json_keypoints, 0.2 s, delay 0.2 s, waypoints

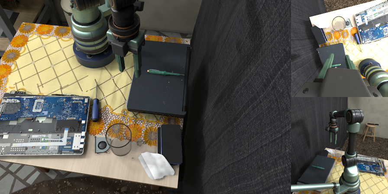R 339 -40 253, 1 0 -100, -88 -47 -1, 38. Camera 721 -254 802, -44 30 -85, 59 81 -2
{"arm": {"points": [337.4, -39.3, 373.2, 364.6, -25.9, 253.5, 313.1, -53.1, 252.9]}}

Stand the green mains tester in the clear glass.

{"arm": {"points": [300.2, 22.0, 313.8, 331.4, 18.7, 194.3, 273.5, 25.5, 193.2]}}
